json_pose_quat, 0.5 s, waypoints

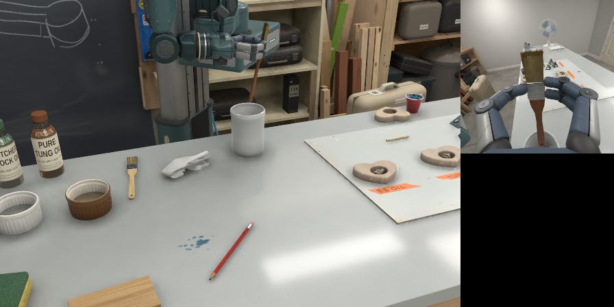R 266 -207 273, 78 62 -6, 61 -79 -8, 22, tips 0 -20 109, 10 15 110, -10 16 108. Camera 677 -1172 548, -41 78 -47, 89 45 -2
{"arm": {"position": [0.266, -0.207, 0.273], "rotation": [0.252, -0.698, -0.209, -0.637], "gripper": 0.022, "thumb": [0.000, -0.020, 0.109], "index": [0.010, 0.015, 0.110], "middle": [-0.010, 0.016, 0.108]}}

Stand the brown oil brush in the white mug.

{"arm": {"position": [0.267, -0.208, 0.200], "rotation": [0.265, -0.718, -0.189, -0.615], "gripper": 0.006, "thumb": [0.000, -0.017, 0.108], "index": [0.010, 0.012, 0.109], "middle": [-0.010, 0.015, 0.108]}}
